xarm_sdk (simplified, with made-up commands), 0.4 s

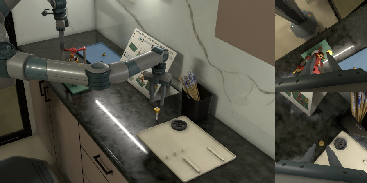R 696 -520 115, 0 1 -100, 50 -87 -1, 47. L 466 116 224, 0 1 -100, 39 92 1, 49. Base. Camera -241 -1807 1140, 46 72 -52, 85 -53 1
right.set_servo_cartesian([696.4, -520.0, 115.2, -179.7, -0.1, 30.0])
right.set_gripper_position(312)
left.set_servo_cartesian([466.3, 116.4, 223.9, 179.7, -0.4, 157.0])
left.set_gripper_position(324)
base.move(0.0, 0.0, 0.0)

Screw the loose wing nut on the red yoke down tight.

right.set_servo_cartesian([696.5, -519.9, 115.1, -179.7, -0.1, 30.0])
left.set_servo_cartesian([465.7, 116.6, 223.2, 179.7, -0.4, 133.1])
left.set_gripper_position(58)
base.move(0.0, 0.1, 0.0)
